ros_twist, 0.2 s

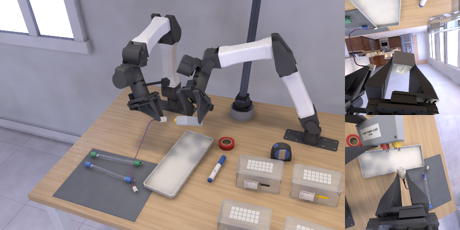R 372 -180 199, 26 44 -86, 96 -5 27, 18. L 322 -70 178, 92 9 -39, 4 95 32, 44. Camera 1206 380 947, -69 -42 -60, -46 88 -8

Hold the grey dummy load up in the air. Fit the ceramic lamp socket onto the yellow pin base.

right_twist: {linear: {x: -0.002, y: 0.043, z: 0.011}, angular: {x: 0.15, y: 0.13, z: -0.13}}
right_gripper: {position: 0.008}
left_twist: {linear: {x: 0.017, y: -0.028, z: 0.001}, angular: {x: 0.08, y: -0.05, z: -0.02}}
left_gripper: {position: 0.034}
